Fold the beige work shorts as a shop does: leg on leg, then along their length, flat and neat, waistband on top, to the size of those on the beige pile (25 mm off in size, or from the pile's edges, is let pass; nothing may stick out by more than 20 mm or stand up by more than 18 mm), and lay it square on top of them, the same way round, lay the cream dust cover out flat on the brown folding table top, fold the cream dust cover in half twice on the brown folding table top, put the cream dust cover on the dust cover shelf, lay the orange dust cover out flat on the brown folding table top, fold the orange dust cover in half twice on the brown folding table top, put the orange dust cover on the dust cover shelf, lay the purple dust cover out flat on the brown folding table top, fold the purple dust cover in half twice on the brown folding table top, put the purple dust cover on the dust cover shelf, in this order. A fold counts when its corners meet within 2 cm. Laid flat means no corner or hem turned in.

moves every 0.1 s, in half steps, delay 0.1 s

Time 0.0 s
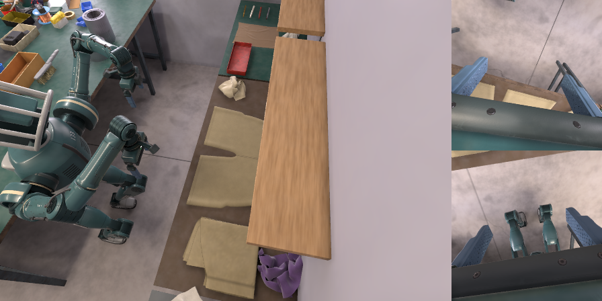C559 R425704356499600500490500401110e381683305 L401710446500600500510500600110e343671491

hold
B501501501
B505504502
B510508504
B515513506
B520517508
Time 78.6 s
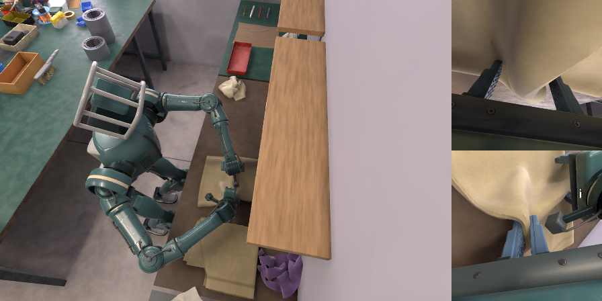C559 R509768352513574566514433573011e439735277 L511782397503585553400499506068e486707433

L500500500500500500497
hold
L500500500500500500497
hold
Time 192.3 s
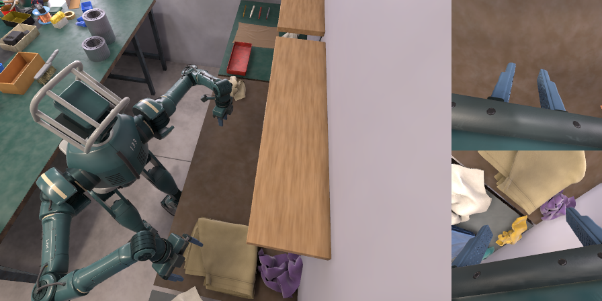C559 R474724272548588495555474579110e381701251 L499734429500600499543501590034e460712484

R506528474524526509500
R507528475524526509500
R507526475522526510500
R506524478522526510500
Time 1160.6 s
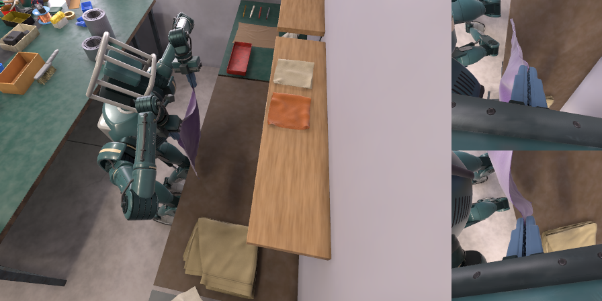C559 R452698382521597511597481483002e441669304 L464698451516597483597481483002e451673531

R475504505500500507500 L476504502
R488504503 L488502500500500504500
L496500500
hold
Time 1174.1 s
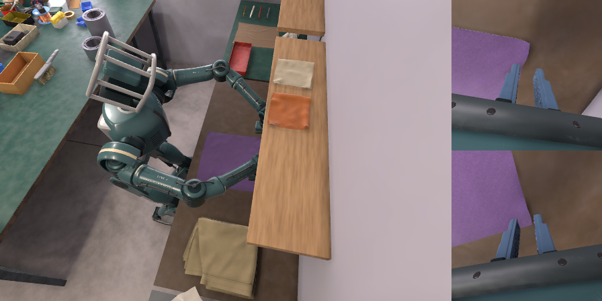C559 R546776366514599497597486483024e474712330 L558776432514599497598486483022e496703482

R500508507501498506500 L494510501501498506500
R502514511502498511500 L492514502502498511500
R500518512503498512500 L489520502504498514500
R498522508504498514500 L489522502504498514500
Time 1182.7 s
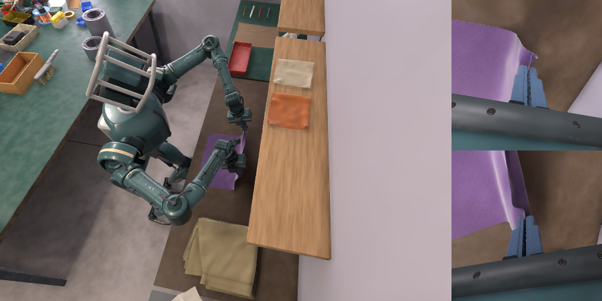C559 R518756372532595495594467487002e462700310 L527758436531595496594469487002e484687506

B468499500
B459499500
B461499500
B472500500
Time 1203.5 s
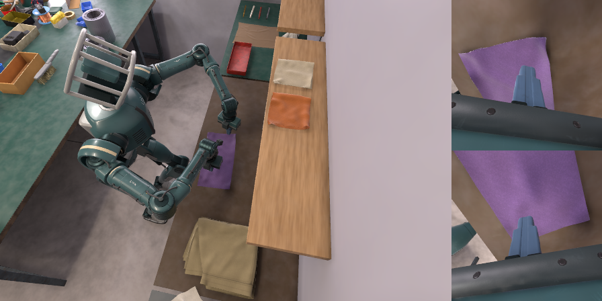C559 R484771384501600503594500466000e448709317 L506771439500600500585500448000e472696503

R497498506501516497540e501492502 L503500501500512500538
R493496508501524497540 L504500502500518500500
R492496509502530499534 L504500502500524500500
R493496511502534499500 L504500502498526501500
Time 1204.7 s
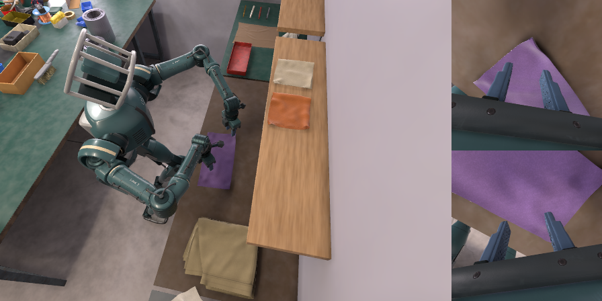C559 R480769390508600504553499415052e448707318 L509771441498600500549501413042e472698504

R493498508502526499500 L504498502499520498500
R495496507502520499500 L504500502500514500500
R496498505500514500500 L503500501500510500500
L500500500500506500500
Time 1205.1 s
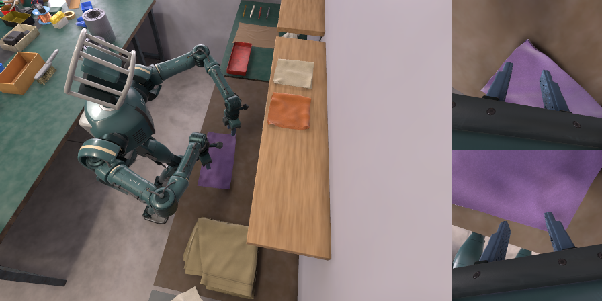C559 R478768392509600503536500407052e449707319 L510771441498600499537500407042e472698504

R500500500500502500500
hold
hold
R500500516500502500500 L501500502500502500500
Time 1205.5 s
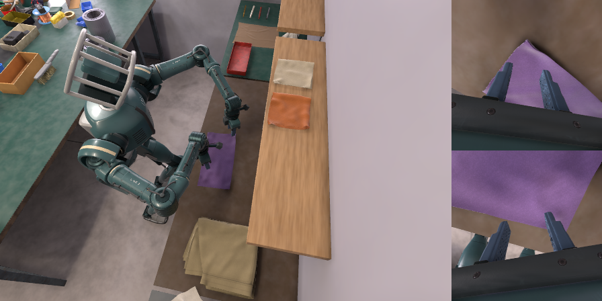C559 R478768392509600503534499406052e449707319 L509770441498600499535500406042e472698504

R500500532500506500500 L501500502500506500500
R501500550499512498500 L504502502500512500500
R504500562501516497500 L504502502500514500500
R505500569502518499500 L504502502501516502500
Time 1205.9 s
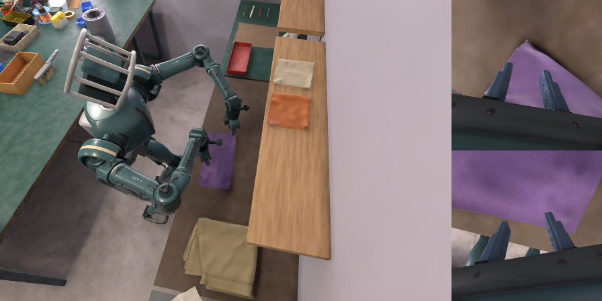C559 R478768400510599502528499404052e454707328 L510771442498600500529500404042e472699504

R504500571500518500500e526498566 L502502503501516502500
R504500571500518500500e524492574 L502502503500518500500
R503500570501520497500e519500570 L502502503500518500500
R505502569501522497500e516506572 L504504502498520501500
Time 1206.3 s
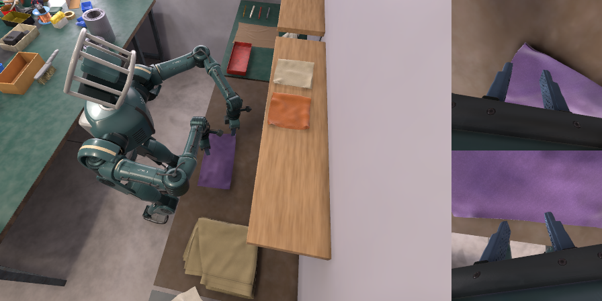C559 R479769416511599501514499401052e459707343 L510771443497600500516501401042e472699504

R505500569501522497500e513500574 L503506501498522501500
R505504569499520498500 L502510503498520501500
R507506568499518498500 L504508502498518501500
R506516566498514501500 L504514502497514502500
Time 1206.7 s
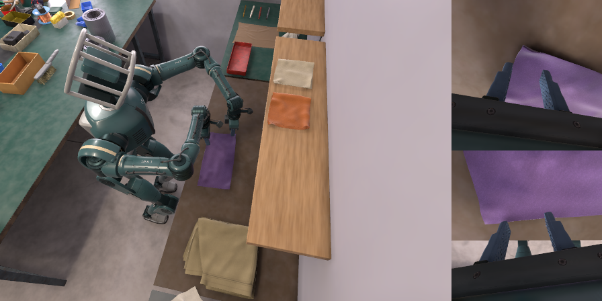C559 R480769431512599498498498400052e460708360 L511772443496600499501500400042e472701504

R506526561497510499500 L503520501497512502500
R506534550497506499500 L503524501497510502500
R505536536497506499500 L500522500496508500500
R504532523 L500518500496506500500
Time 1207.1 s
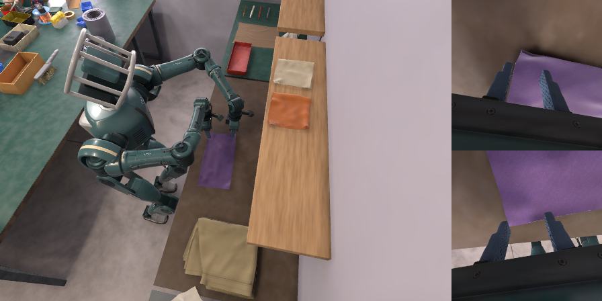C559 R481775443511599495491496401052e459712373 L512777443495600497492497400042e472704504

R502524515499504498500 L501514502498506501500
R501512506500502500500
hold
L499500498
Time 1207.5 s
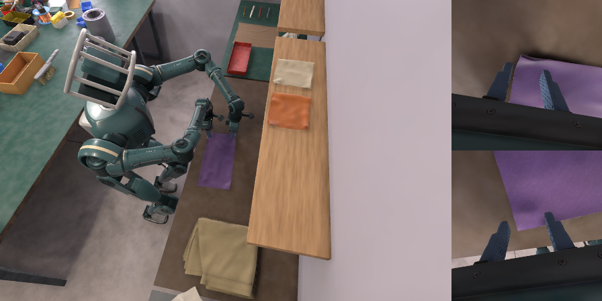C559 R481779446511599494488495401052e459714376 L512779444494600496489496401042e472705504

R500500500 Le501494497
hold
hold
hold
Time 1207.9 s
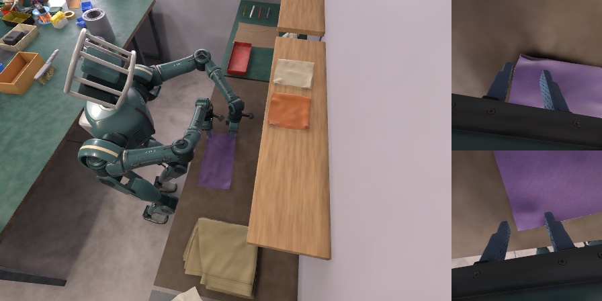C559 R481779446511599494488495401052e459714376 L512779443494600496489496401042e472704504

hold
L501502502
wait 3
R500504500 L498504501
R500510500 L498510501
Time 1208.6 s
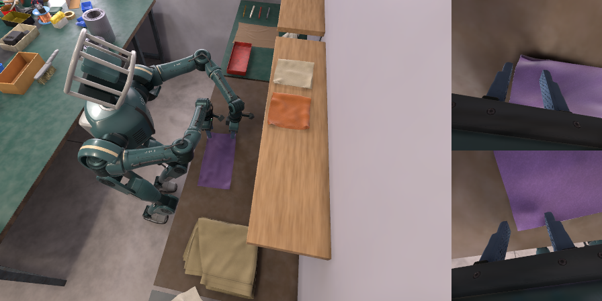C559 R481779446511599494488495401052e459714376 L512780444494600496489496401042e472705504

R499516503500502500500 L497514502498502501500
R498518504 L497518502
R499518503e499502505 L497516502
R500516500 L497514502
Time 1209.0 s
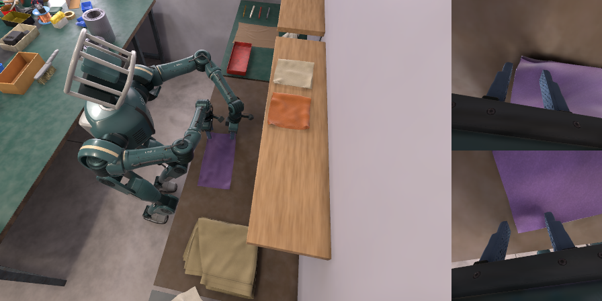C559 R481783446511599494488495401052e458716377 L511783444494600496488495401042e472706505

R500512500498502501500 L498512501
R500508500 L498510501
R499504503500500500500
L500500500
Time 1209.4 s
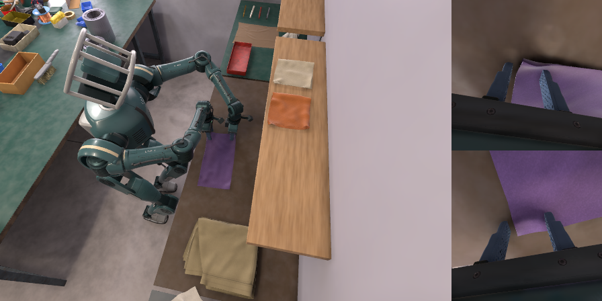C559 R481785446511599493487494401052e458716378 L511785444494600495488495401042e472707505

R500500500
hold
hold
R500502500 L500502500
R500504500 L500504500
R500506500 L500506500
L500508500
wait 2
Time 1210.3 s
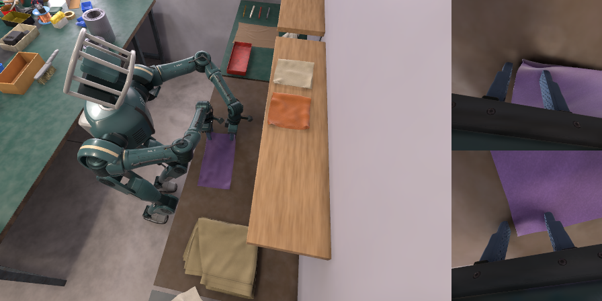C559 R481785446511599494487495401052e458717378 L511785444494600496488495401042e472707505

hold
R499506498498500501496 L500506500498502501496
R501506497 L499506498
R500506496498500501496 L500506496
R499506494498500501496 L499506494498500501496
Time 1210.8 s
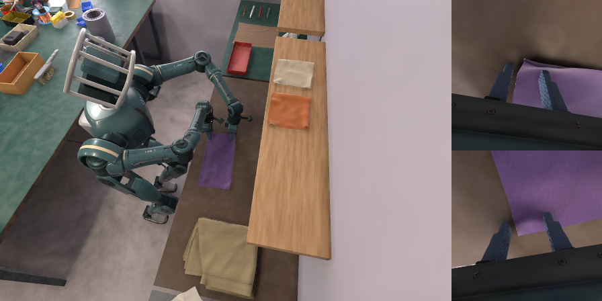C559 R481785447511599494487495401048e458717378 L511785445494600496488495401039e472707505

R500506493 L499506494
R499506491498500501496 L498504492498500501496
L498504489
R499506491496500500496 L498504492497502499496
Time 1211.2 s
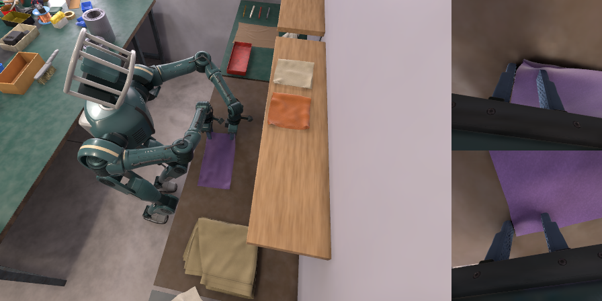C559 R481785446511599495487496401042e458717377 L511786444494600497488496401033e473707504

R499506491 L499504494
R500506493498500501496 L499504494497500502496
R499506491 L499506494
R499506491498500501496 L499506494498500501496
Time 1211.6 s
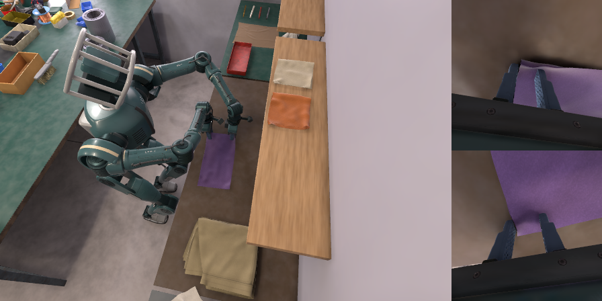C559 R481785445511599494487496401036e458717376 L511786443494600496488495401027e473708504

R500506493 L498506492
R500506493497500499496 L498506492498502501496
L498504492
R500506493498500501496 L498504492498500501496
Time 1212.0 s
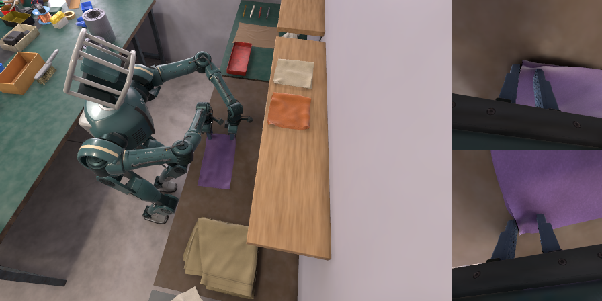C559 R481785445512599494487495401029e458717376 L511786443495600496488495401022e473708503

L497506495
R500506496498502501496 L498506497500500500496
R500506496 L498506497
R500506496497500499496 L500506496499502503496
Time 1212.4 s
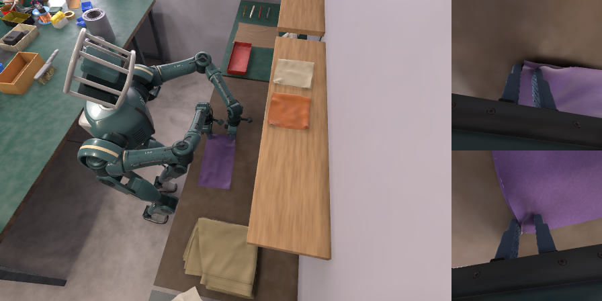C559 R481785444511599493487494401023e458717375 L510786442495600496488495401018e473708503

L498506497
R500506496498500501496 L498506497500500500496
L497506495
R500506496498500501496 L499506494501500502496
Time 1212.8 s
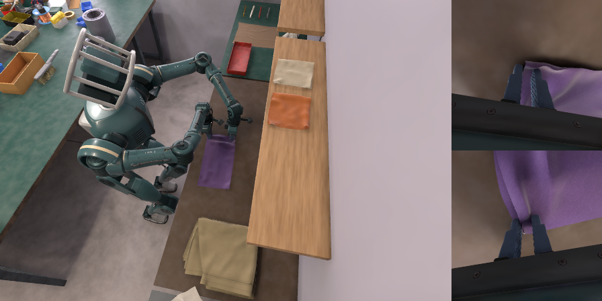C559 R481785443511599492487493401015e458716375 L510786441495600495488495401014e473708503

R500506496
R500506496500500500497 L498508497498500501497
L498506497
R500506496498500501497 L498506497500500500497
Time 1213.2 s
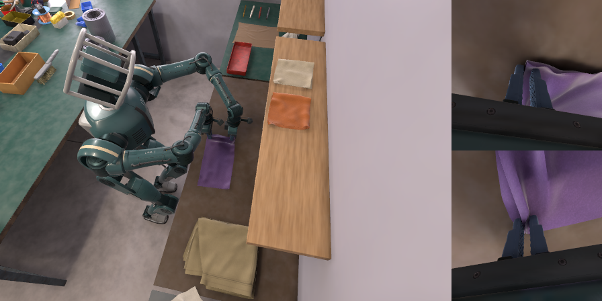C559 R481785443511599491487493401009e459716375 L510785440495600495488494401011e473708503

hold
R500504496 L500508496
hold
R500506496498500501497 L499506498
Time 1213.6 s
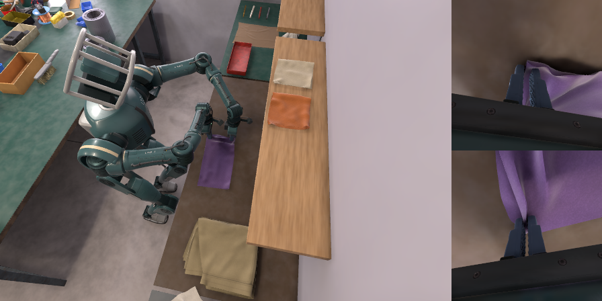C559 R481785442511599491487492401005e459716375 L510785440495600495488495401011e474708502

R500506496
R499506494 L499506498
hold
R499506494
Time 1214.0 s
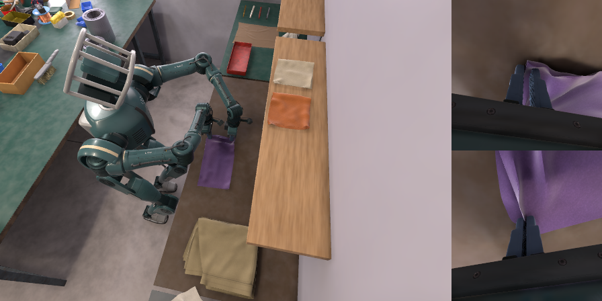C559 R481785442511599490487492401002e459716375 L510785440495600495488495401011e474708502

R499506494498502501506
R499506494
R500506496498500501500
hold
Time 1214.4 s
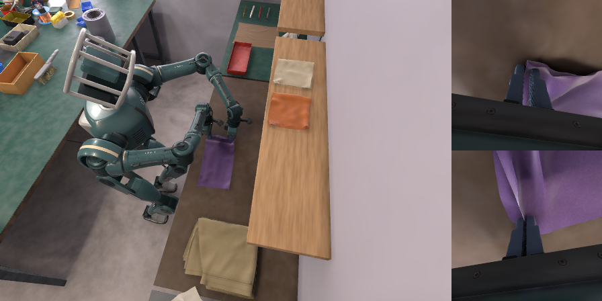C559 R480785441511599490487491401003e459716374 L510785440495600495488495401010e474708502

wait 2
L500506500501500502497
L499506498501500502497
L499506498500500500497
L499506498
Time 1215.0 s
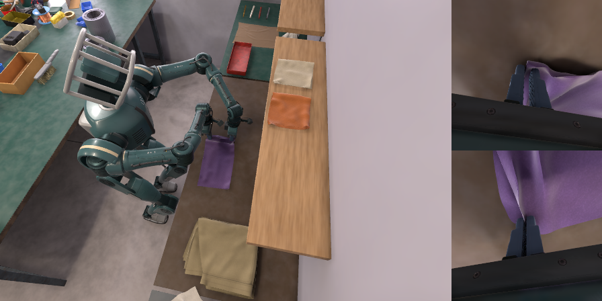C559 R480785441511599490487491401003e459716374 L510785440494600496488495401009e474708502

L501506497500500500497
L500506496
hold
L499506498
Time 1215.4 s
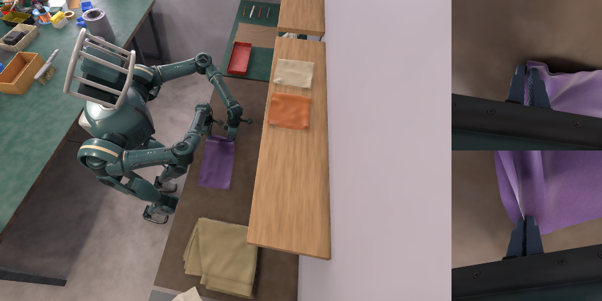C559 R480785441511599490487491401003e459716374 L510785439494600496488495401008e474708501

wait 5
L500508500
hold
hold
hold
hold
R500502496498500501492 L499506498498500501497
R500498496 L499502498
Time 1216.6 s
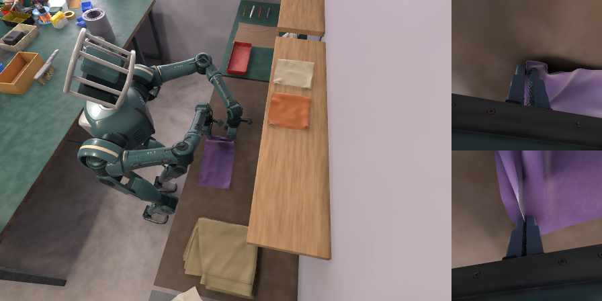C559 R480785441511599489487491401002e459716374 L510785439494600495488494401007e474708502

R498494497 L498498497
R499488498 L500494496500500500497
R499484498 L500490493
R499484498 L500486493
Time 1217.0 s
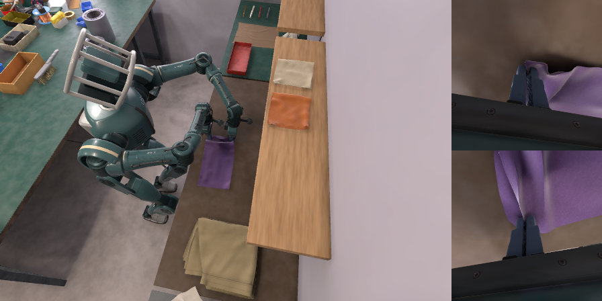C559 R480783440510599489487490401002e459715374 L510783438494600495488494401004e474707501

R501488497 L500488496
R499490498 L500490496502500499492
R499492498503500501500 L501492497
R499494498 L501494497500500500500
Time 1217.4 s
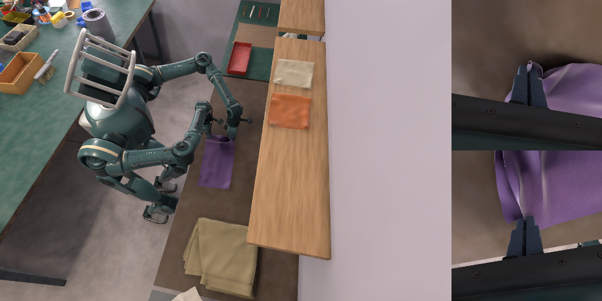C559 R480780440510599490487491401002e459714372 L510781437494600496488495401002e474706501

R500498500500500500500
L500500500
hold
hold
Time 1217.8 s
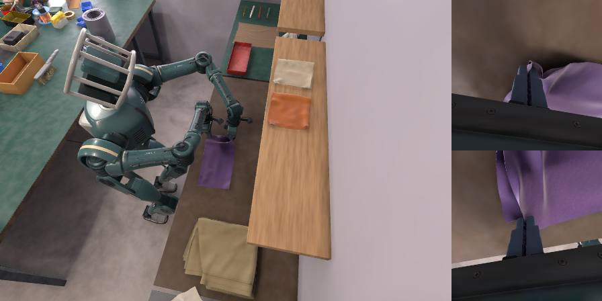C559 R480780440510599490487491401002e459714372 L510780437494600495488495401002e474706501

R499500503501500502540
R501502509503502501540
R502502515504504502540
R503502517504504502536
R502502515504504502500
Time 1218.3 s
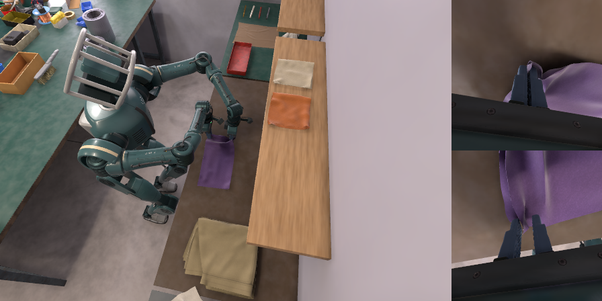C559 R481780442509599491485493401026e459715374 L510780437494600495488495401002e474706501

R502502515504504502500
R503500512504502502500
R502500508503502501500
hold
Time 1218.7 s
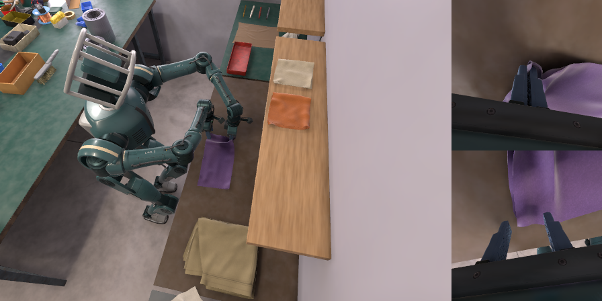C559 R481781445507600494483495402049e458716376 L510781437494600495488495401002e474706501

hold
hold
R500504500
R500508500
R500512500
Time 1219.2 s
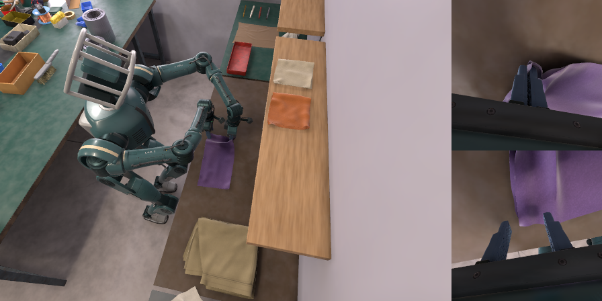C559 R481781445507600494482495402049e458716376 L510781437494600495488495401002e474706501

R500514500
R500514500
R499512498
R499510498
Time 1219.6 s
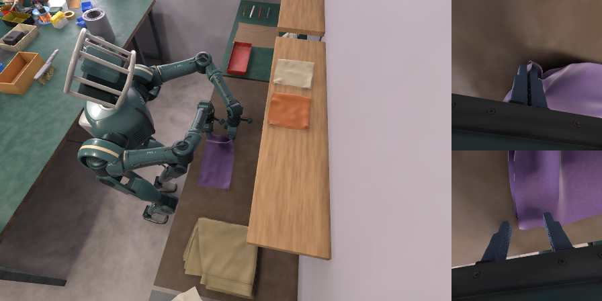C559 R481784445507600494483495402049e458718376 L510781437494600495488495401002e474706501

R500506500501500502500
hold
hold
R500502500
